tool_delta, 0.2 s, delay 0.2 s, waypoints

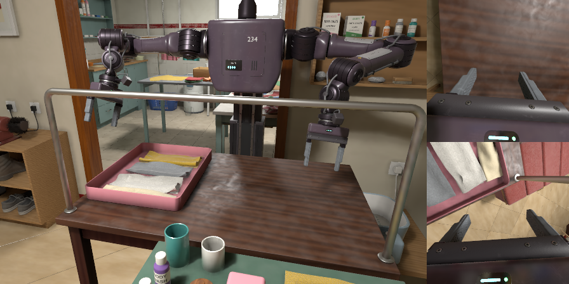R -384 280 961, -19 92 -35, -43 -40 -81, 105. L 329 377 808, -14 96 -23, -96 -8 25, 79. Base. Camera 510, 0 35 94, 100 0 0

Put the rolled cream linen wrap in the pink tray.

done
